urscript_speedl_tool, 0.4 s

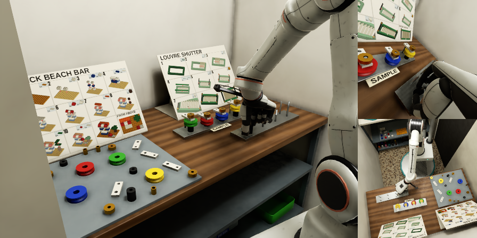R 270 493 965, 1 100 4, 53 -4 84, 10, tips 24 43 154, 26 86 157, 9 64 89, -15 61 79, -31 60 72. Base. Camera 1330, 0 41 91, 100 1 0

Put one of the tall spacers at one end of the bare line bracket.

speedl(in_tool([0.000, 0.000, 0.000, 0.00, 0.00, 0.00]), a=5)
rq_move(225)
set_thumb([0.002, -0.003, 0.001])
set_index([-0.002, 0.015, 0.000])
set_middle([0.000, -0.001, 0.026])
set_ring([0.001, -0.010, 0.022])
set_little([-0.002, -0.005, 0.014])
set_base([0.000, 0.000, 0.000])
